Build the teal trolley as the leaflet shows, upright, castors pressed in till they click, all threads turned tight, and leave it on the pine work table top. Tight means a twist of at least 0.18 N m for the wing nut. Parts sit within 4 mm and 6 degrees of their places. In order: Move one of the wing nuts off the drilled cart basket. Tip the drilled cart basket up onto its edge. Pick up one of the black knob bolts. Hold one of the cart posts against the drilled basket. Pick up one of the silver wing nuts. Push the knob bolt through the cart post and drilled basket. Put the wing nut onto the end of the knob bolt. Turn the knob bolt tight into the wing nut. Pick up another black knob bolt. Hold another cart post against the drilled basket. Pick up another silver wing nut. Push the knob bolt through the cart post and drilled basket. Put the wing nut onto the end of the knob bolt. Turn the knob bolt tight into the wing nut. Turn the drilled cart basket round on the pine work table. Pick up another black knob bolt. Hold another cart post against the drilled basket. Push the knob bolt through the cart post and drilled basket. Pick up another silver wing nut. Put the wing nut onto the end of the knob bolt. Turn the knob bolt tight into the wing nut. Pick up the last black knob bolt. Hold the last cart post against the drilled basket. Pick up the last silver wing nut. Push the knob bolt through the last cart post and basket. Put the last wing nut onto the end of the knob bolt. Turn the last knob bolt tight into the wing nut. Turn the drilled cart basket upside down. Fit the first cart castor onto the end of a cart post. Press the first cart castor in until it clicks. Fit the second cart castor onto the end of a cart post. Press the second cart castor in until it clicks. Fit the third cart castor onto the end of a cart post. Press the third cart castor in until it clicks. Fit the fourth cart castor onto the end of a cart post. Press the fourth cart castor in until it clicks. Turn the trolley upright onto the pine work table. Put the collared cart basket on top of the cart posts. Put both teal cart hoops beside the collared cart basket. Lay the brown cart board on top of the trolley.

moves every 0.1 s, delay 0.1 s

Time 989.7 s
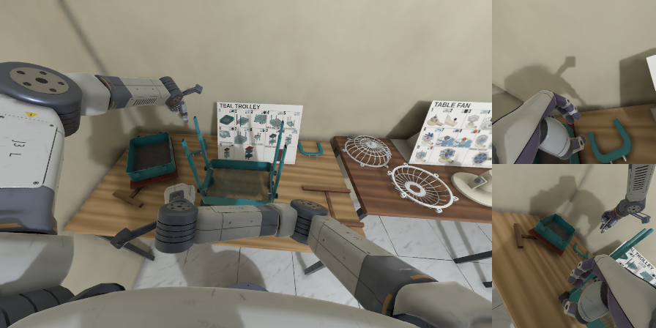C550 R449619303488598515463481591028t515526624i524568625m506569625r490541566l479539560e540608288 L427611415500599513539512409028t515475625i523432625m506432625r490460566l479461560e410537312 E505549

B500513500
B499526500
B499538501
B500549501
B500556500
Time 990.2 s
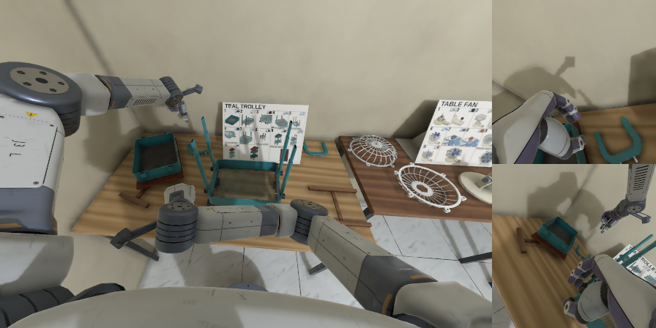C550 R448618303487598515463481591028t515526624i524568625m506569625r490541566l479539560e536608289 L427611415500599513539512409028t515475625i523432625m506432625r490460566l479461560e407537313 E505549

B500561500
B500562501
B500561501
B500556500
B500550500
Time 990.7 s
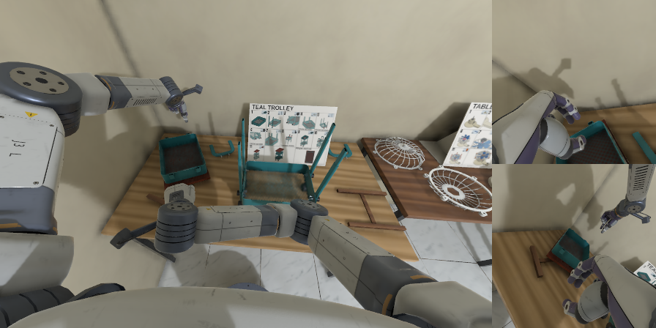C550 R449619303488598515463481591028t515526624i524568625m506569625r490541566l479539560e537608289 L427611415500599513539512409028t515475625i523432625m506432625r490460566l479461560e408537312 E505549

B500541501
B499530501
B500518500
hold
hold
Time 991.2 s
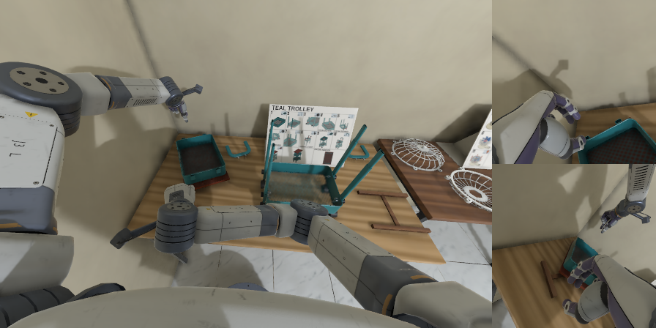C550 R449619303488598515463481591028t515526624i524568625m506569625r490541566l479539560e541608289 L427611415500599513539512409028t515475625i523432625m506432625r490460566l479461560e412537312 E505549

hold
hold
hold
hold
hold
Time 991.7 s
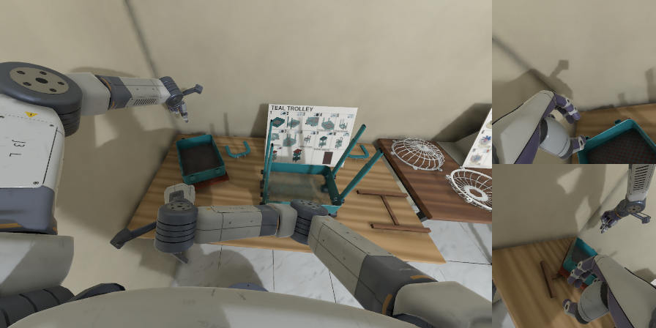C550 R449619303488598515463481591028t515526624i524568625m506569625r490541566l479539560e540608289 L427611415500599513539512409028t515475625i523432625m506432625r490460566l479461560e411537312 E505549

hold
hold
hold
R500501500 L500501500
R500506500e500506500 L500506500e500506500
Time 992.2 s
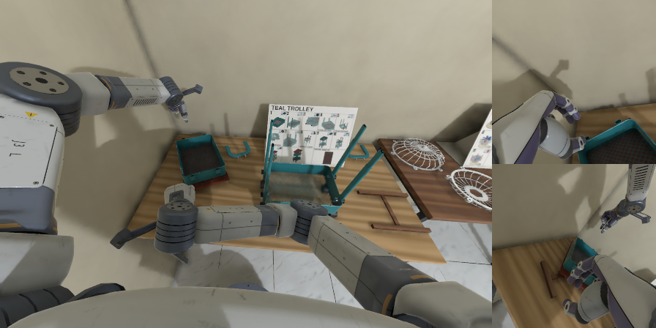C550 R449619303488598515463481591028t515526624i524568625m506569625r490541566l479539560e540608288 L427611415500599513539512409028t515475625i523432625m506432625r490460566l479461560e410537312 E505549

R500514500e500514500 L500514500e500514500
R500521500e500520500 L500522500e500521500
R500526501e501523499 L500526501e500524501
R500526501e501523499 L500526501e500524501
R500523500e500522499 L500523500e500522500
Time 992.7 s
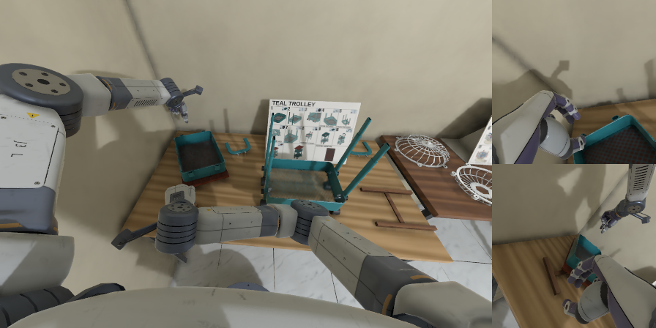C550 R449620303488598515463481591028t515526624i524568625m506569625r490541566l479539560e540610288 L427612415500599513539512409028t515475625i523432625m506432625r490460566l479461560e411539312 E505549

R500520500e500521500 L500520499e500520500
R500519500e499521500 L500519499e500520500
R500515500e498519502 L500516500e499518499
R500509500e498512502 L500509500e499512499
hold
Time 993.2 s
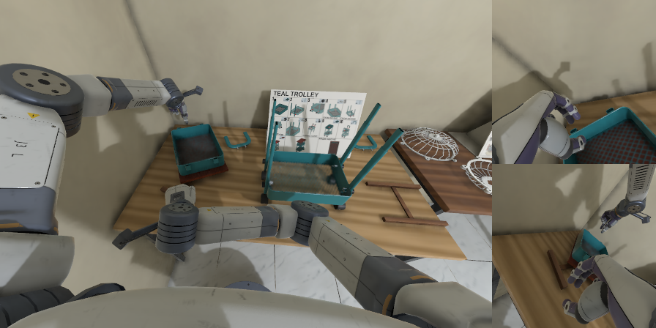C550 R449619303488598515463481591028t515526624i524568625m506569625r490541566l479539560e540609288 L427612415500599513539512409028t515475625i523432625m506432625r490460566l479461560e411538312 E505549

hold
R500500499 L500500500
hold
hold
R500500504 L501502502
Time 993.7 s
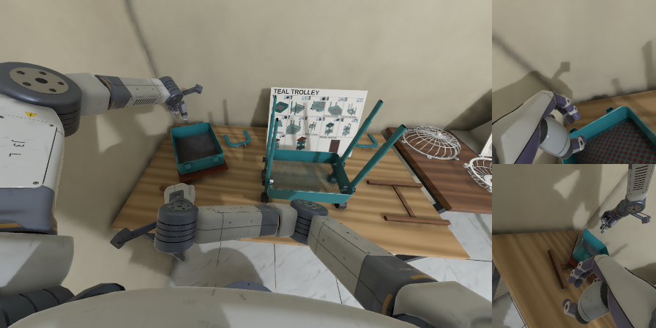C550 R449619303488598515463481591028t515526624i524568625m506569625r490541566l479539560e540608288 L427611415500599513539512409028t515475625i523432625m506432625r490460566l479461560e410537312 E505549

R501499508e503493507 L501503504
R501497518e507482517 L502505508e504514504
R501495528e511473523 L503509513e507522506
R502495535e513468525 L504512516e513525508
R503494539e514465524 L504512517
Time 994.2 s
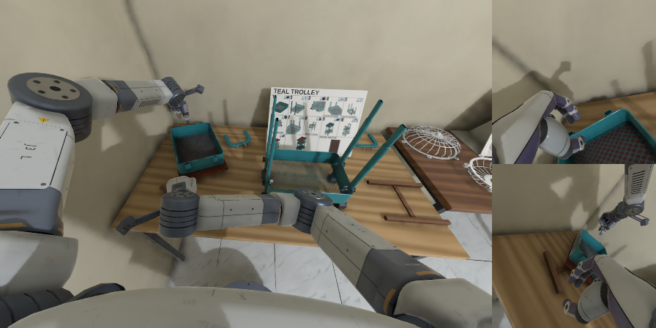C550 R449617310488598515463481591028t515526624i524568625m506569625r490541566l479539560e542601295 L428613418500599513539512409028t515475625i523432625m506432625r490460566l479461560e413543314 E505549

R503493540e512463522 L503513515
R503492541e511463519 L504513513
R502492541e509464516 L502514509
R502493541500501500500e506466513 L501515504
R502495539e503479507 L500512501500500500500
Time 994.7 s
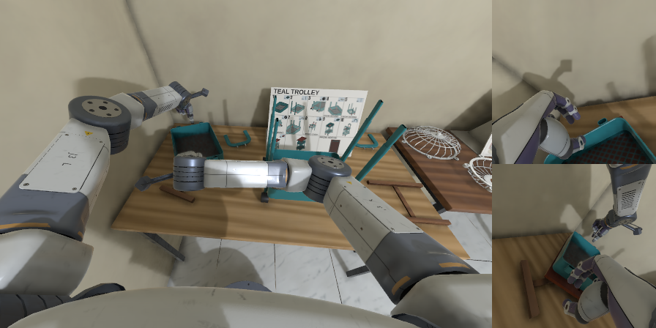C550 R450613334488598515463482591028t515526624i524568625m506569625r490541566l479539560e549578307 L429621426500599512539511409028t515475625i523432625m506432625r490460566l479461560e424556318 E505549

R500497538e500486504 L500508500
R499500535e498484504 L500504500
R498503533e496486503
R498506528
R498508521
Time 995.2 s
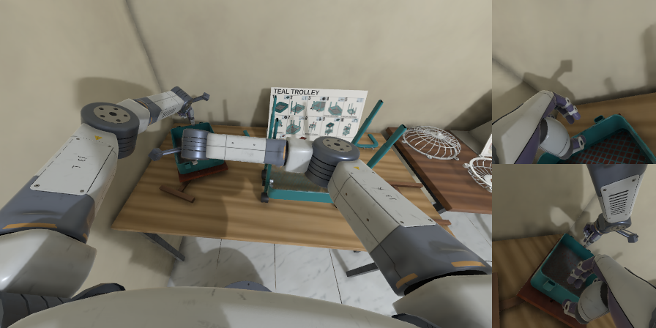C550 R450613352488598515464482591028t515526624i524568625m506569625r490541566l479539560e548571309 L430624426500599512539511409028t515475625i523432625m506432625r490460566l479461560e425557318 E505549

R498511513
R499512507
R500511502
R500508500
R500504500
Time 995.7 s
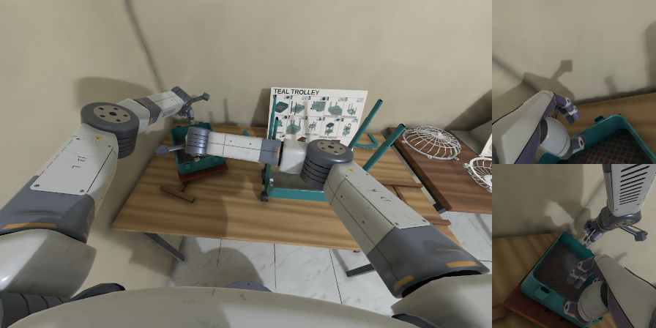C550 R449618359488598515464482591028t515526624i524568625m506569625r490541566l479539560e545574308 L430624426500599512539511409028t515475625i523432625m506432625r490460566l479461560e425557318 E505549

hold
hold
hold
Re499516495
Re496530490
Re493535486
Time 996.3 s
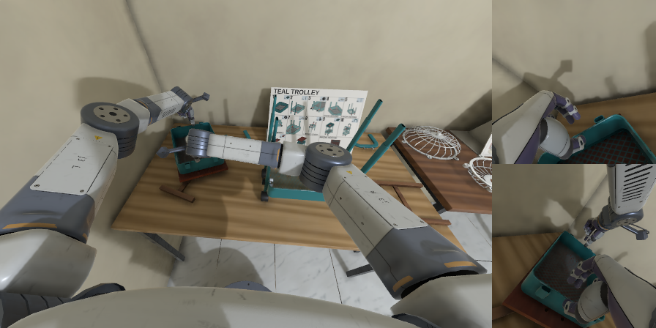C550 R449619359488598515464482591028t515526624i524568625m506569625r490541566l479539560e545577307 L430624426500599512539511409028t515475625i523432625m506432625r490460566l479461560e425557318 E505549

Re491534484
Re488532483
Re486531481
Re484528480
Re485522482
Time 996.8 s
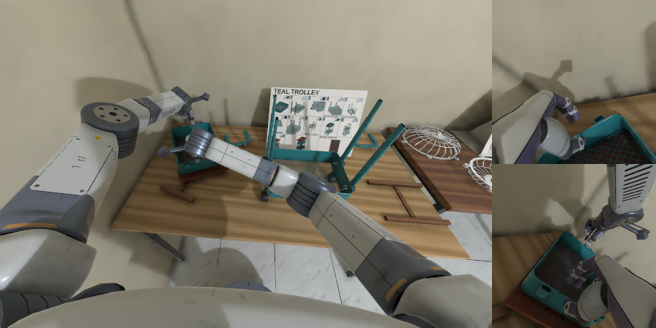C550 R449619359488598515464482591028t515526624i524568625m506569625r490541566l479539560e538598296 L430624426500599512539511409028t515475625i523432625m506432625r490460566l479461560e425557318 E505549

hold
hold
hold
R500503500 L500503500
R499506499e504499501 L500506499
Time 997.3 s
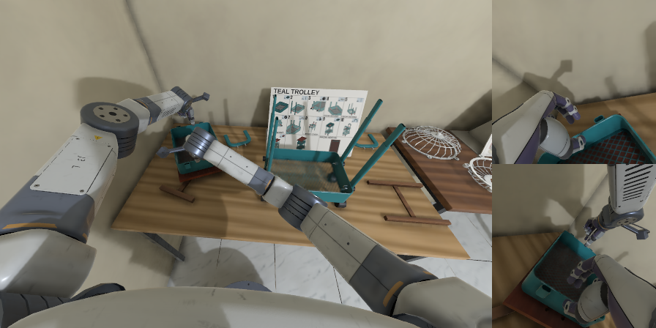C550 R449619359488598515464482591028t515526624i524568625m506569625r490541566l479539560e536600294 L430624426500599512539511409028t515475625i523432625m506432625r490460566l479461560e425557318 E505549

R499510499e507497504 L500510499
R500513499500499500500e509496505 L500513499
R500516499e510495505 L500515499
R500515499e508494506 L499515499
R500511499e506495505 L499511499
